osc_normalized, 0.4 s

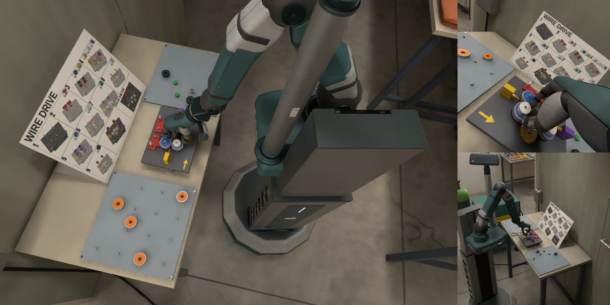R 47 452 957, -15 4 -99, 23 97 0, 14, tips 15 26 124, 15 67 125, 6 44 74. Base. Camera -375 330 1827, 39 -5 -92, -2 -100 5

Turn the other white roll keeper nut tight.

[-0.001, 0.003, 0.032, 0.000, 0.000, 0.000, 0.70, 0.000, 0.000, 0.000, 0.000, 0.000, 0.000, 0.000, 0.000, 0.000, 0.000, 0.000, 0.000]
